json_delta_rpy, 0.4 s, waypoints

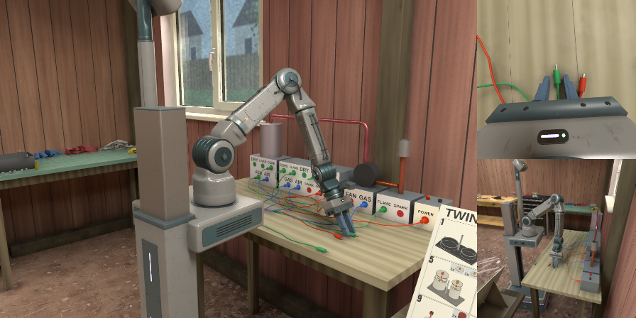R 386 -333 15, -6 -51 -86, -99 11 0, 26. Base. Camera -765 -890 522, 71 67 -19, 68 -73 -2

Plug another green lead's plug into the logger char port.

{"arm": {"position": {"x": 0.7, "y": -0.6, "z": 0.6}, "grip": 0.00}, "base": {"forward": -0.1, "left": 0.0, "turn_left": 0.0}}
